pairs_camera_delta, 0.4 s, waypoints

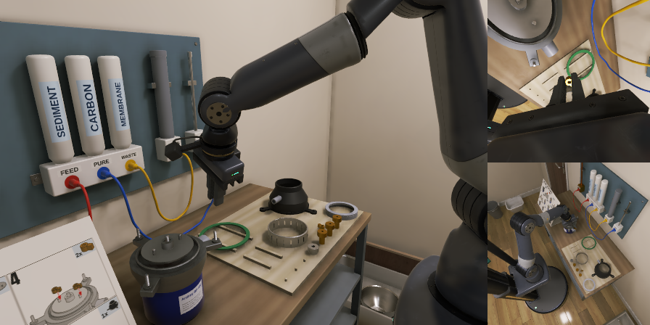R -60 73 644, -10 78 62, -61 -54 58, 13. Base. Camera 457, -4 -96 -29

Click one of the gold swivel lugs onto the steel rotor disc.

position x=-51 y=+20 z=-55 rotation rx=-20.6 ry=+11.0 rz=-2.1 grip=-13 | base forward=+0 left=+0 turn_left=+0.0
